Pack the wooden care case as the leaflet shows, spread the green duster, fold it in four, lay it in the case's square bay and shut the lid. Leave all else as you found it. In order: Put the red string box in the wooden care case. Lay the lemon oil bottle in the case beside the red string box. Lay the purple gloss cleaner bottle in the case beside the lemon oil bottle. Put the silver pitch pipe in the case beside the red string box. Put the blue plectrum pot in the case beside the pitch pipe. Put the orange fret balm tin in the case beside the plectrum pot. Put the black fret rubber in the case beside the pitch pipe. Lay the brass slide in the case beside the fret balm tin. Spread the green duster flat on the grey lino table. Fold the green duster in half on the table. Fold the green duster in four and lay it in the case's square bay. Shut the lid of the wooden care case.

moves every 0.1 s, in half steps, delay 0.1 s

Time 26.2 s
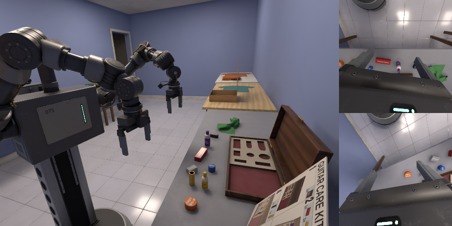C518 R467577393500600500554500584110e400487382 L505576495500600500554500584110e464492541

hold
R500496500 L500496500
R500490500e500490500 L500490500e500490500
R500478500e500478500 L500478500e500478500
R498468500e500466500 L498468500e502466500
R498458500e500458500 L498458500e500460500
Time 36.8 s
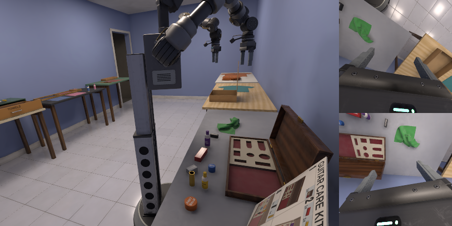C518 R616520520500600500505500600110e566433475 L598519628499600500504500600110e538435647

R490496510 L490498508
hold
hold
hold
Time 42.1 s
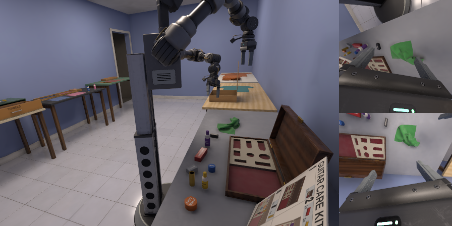C518 R615520520500600500505500600110e566433476 L581580577488592463577532555110e563503656

L500498496504508496500e516492488
hold
L498500500500500500500
hold
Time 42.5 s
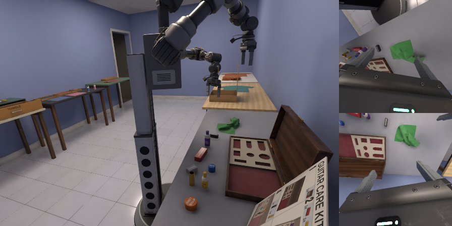C518 R615520520500600500505500600110e566433476 L581579576488593466580530553110e565502655

hold
hold
L500500498502502500500
L502500496504508496500e516484488
L504498494510516492500e530470476
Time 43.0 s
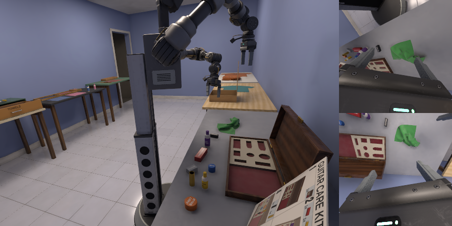C518 R615520520500600500505500600110e566433476 L581580576488593467581529551110e566501654

L508494494514526488500e544450464
L510492500522532486500e554434450
L516488512526534484500e552420440
L520484524530534484500e546414442
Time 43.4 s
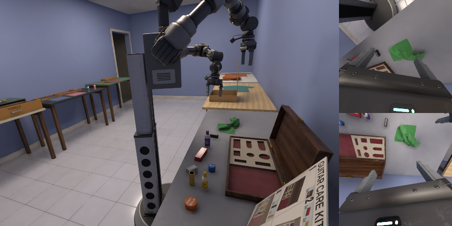C518 R615520520500600500505500600110e566433476 L583578576492598481592515537110e575489645

L522480534530530484500e534416446
L518480534526522486500e524426454
L514484528518514490500e514446464
L508492514510508494500e508470480
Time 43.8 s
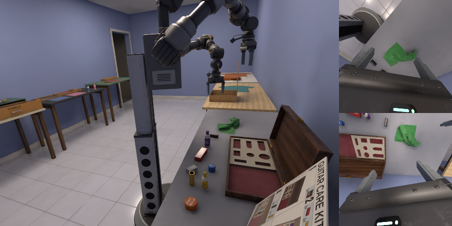C518 R615520520500600500505500600110e566433476 L586575582499600498597501523110e580475636

L504496506
hold
hold
hold
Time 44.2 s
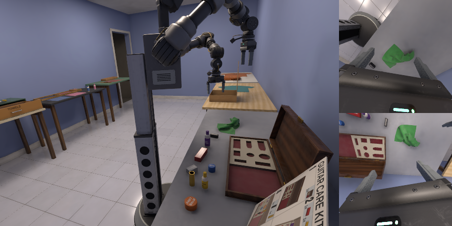C518 R615520520500600500505500600110e566433476 L587574583500600500598500522110e580474635

R494516494500508500460 L498500500500500500460
R488538484500518500460 L498500498500500500460
R474568470500532500460 L500500498500500502460
R462590458500544500470
R448604446500552500500 L502500498500500500465
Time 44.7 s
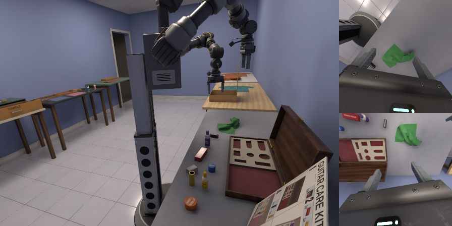C518 R612529517500600500520500598069e571436469 L587574583500600500598500522087e580474635

R438608440500556500500
R430606437500558500500 L498500500
R428602439500556500500
R426600437500556500500
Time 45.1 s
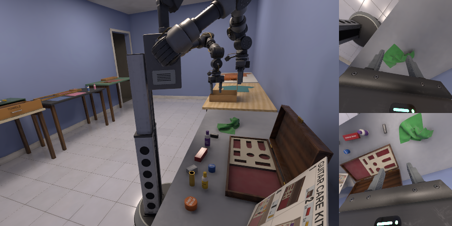C518 R600550506500600500555500584060e579446456 L587574583500600500598500522059e580474635

R423598435500558500500e532558454
R419594435500558500500e528556460
R415590435500558500500e528566462
R411588435500558500500e534592450
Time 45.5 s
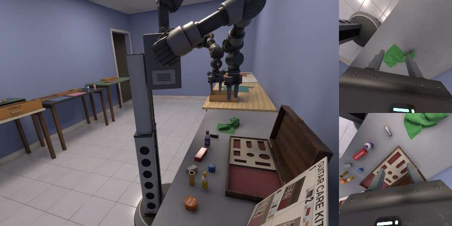C518 R585569493500600500582500557060e585458447 L587575583500600500598500522059e580474635

R411588435500558500500e532606454
R414592439500558500500e530622454
R416596439500558500500e522638452
R416598443500558502500e512658448
